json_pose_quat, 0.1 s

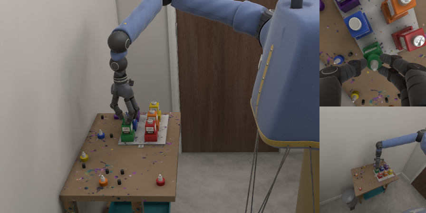R 729 -149 124, 0 0 -100, -87 50 0, 24, tips 0 -23 175, 15 24 177, -15 23 177. Base. Camera 412 1325 946, 9 -88 -46, -100 -7 -6
{"arm": {"position": [0.729, -0.149, 0.124], "rotation": [0.001, 0.500, -0.866, 0.002], "gripper": 0.024, "thumb": [0.000, -0.023, 0.175], "index": [0.015, 0.024, 0.177], "middle": [-0.015, 0.023, 0.177]}, "base": [0.000, 0.000, 0.000]}

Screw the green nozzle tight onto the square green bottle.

{"arm": {"position": [0.729, -0.149, 0.120], "rotation": [0.001, 0.301, -0.954, 0.001], "gripper": 0.009, "thumb": [0.000, -0.009, 0.171], "index": [0.015, 0.011, 0.174], "middle": [-0.015, 0.013, 0.174]}}
